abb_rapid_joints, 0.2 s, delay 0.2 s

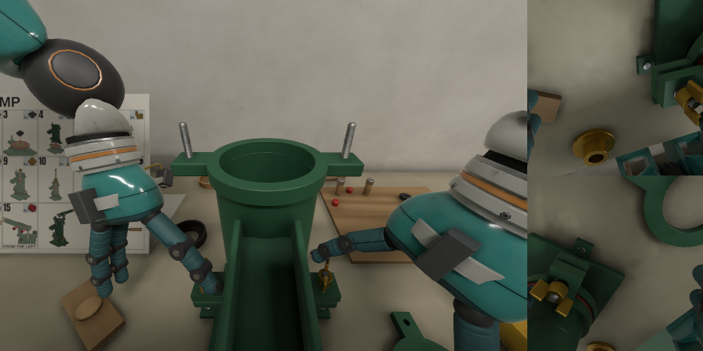R joints 55 60 -64 133 -111 70 52, 294 -111 85, -1 31 -95, -88 -46 -14, 126, tips 0 -79 144, 12 74 147, -12 74 147. L joints 109 49 -129 108 -52 39 -57, 339 137 77, -30 -19 -93, -18 -95 26, 126, tips 0 81 143, 12 -74 147, -12 -74 147. Torso joints 481. Base. Head 0 30. Camera 199 0 310, 87 0 -50, 0 -100 0
T_ROB_R: MoveAbsJ [54.7,60.4,-64.5,132.6,-111.3,70.4,51.8], vmax, fine, tool0;
T_ROB_R: g_MoveTo 126.1;
T_ROB_R: Set_thumb [0.0,-78.6,143.9];
T_ROB_R: Set_index [11.5,73.9,146.8];
T_ROB_R: Set_middle [-11.5,73.9,146.6];
T_ROB_L: MoveAbsJ [109.0,49.0,-128.6,108.4,-51.8,38.8,-56.7], vmax, fine, tool0;
T_ROB_L: g_MoveTo 126.1;
T_ROB_L: Set_thumb [0.0,80.5,143.2];
T_ROB_L: Set_index [11.5,-73.7,147.1];
T_ROB_L: Set_middle [-11.5,-73.6,147.0];
Set_torso [480.8];
Set_base [0.0,0.0,0.0];
Set_head [-0.1,30.1];

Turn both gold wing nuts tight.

T_ROB_R: MoveAbsJ [52.7,64.6,-63.8,134.8,-110.9,68.9,50.4], vmax, fine, tool0;
T_ROB_R: Set_thumb [0.0,-75.2,145.1];
T_ROB_R: Set_index [11.5,73.5,146.7];
T_ROB_R: Set_middle [-11.5,74.2,146.5];
T_ROB_L: MoveAbsJ [109.1,51.6,-130.1,108.3,-51.2,39.5,-60.3], vmax, fine, tool0;
T_ROB_L: g_MoveTo 120.4;
T_ROB_L: Set_thumb [0.0,72.7,146.7];
T_ROB_L: Set_index [11.5,-74.5,147.2];
T_ROB_L: Set_middle [-11.5,-72.8,147.1];
Set_base [-0.1,0.0,0.0];
